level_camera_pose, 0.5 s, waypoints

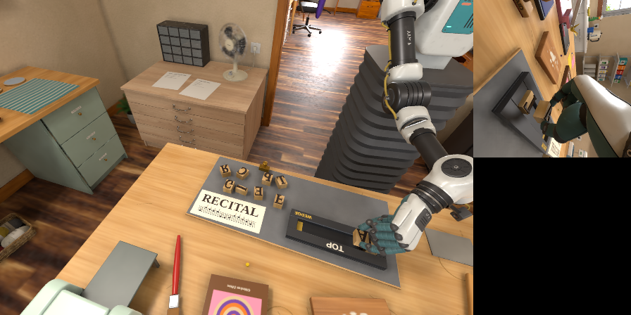R 315 493 240, -63 74 23, -34 1 -94, 17, tips 15 24 124, 15 68 125, 7 45 63, -10 42 56, -22 42 51. Base. Camera 559, 2 70 71, 100 -2 0
R579623310437574523466501406017t500500500i500500500m500500500r500500500l500500500 B500500500

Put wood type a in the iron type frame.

R579625310438575523465500406003t501514497i502485496m500500501l501499501
